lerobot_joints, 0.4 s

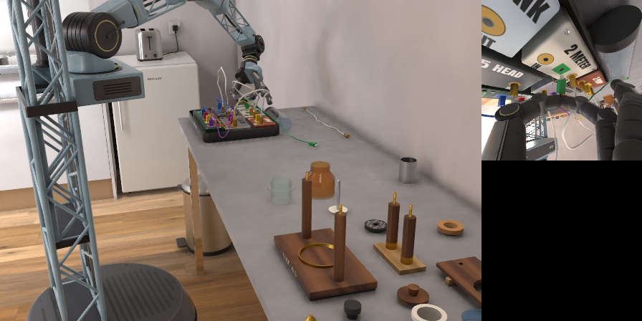R joints -30 71 -3 60 -14 92 88, 696 263 101, -43 -56 -71, 63 -75 21, 0, tips 0 -12 159, 30 97 175, 0 6 162, -30 97 175. Torso joints 576. Base. Camera -250 -1659 599, 41 85 -33, 90 -44 -3
{"j1.pos": -30.3, "j2.pos": 70.5, "j3.pos": -2.8, "j4.pos": 59.9, "j5.pos": -14.0, "j6.pos": 91.8, "j7.pos": 88.4, "grip.pos": 0, "thumb_x.pos": 0.0, "thumb_y.pos": -12.0, "thumb_z.pos": 158.7, "index_x.pos": 30.3, "index_y.pos": 96.9, "index_z.pos": 175.2, "middle_x.pos": 0.0, "middle_y.pos": 6.1, "middle_z.pos": 161.7, "ring_x.pos": -30.3, "ring_y.pos": 97.0, "ring_z.pos": 174.8, "t1.pos": 576.1, "forward.pos": 0.0, "left.pos": 0.0, "turn_left.pos": 0.0}

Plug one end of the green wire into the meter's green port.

{"j1.pos": -33.5, "j2.pos": 67.6, "j3.pos": -3.4, "j4.pos": 66.6, "j5.pos": -22.1, "j6.pos": 84.5, "j7.pos": 80.3, "grip.pos": 0, "thumb_x.pos": 0.0, "thumb_y.pos": -6.5, "thumb_z.pos": 155.8, "index_x.pos": 30.3, "index_y.pos": 96.9, "index_z.pos": 175.2, "middle_x.pos": 0.0, "middle_y.pos": -3.4, "middle_z.pos": 156.2, "ring_x.pos": -30.3, "ring_y.pos": 97.5, "ring_z.pos": 174.6, "t1.pos": 576.2, "forward.pos": 0.1, "left.pos": 0.0, "turn_left.pos": 0.0}
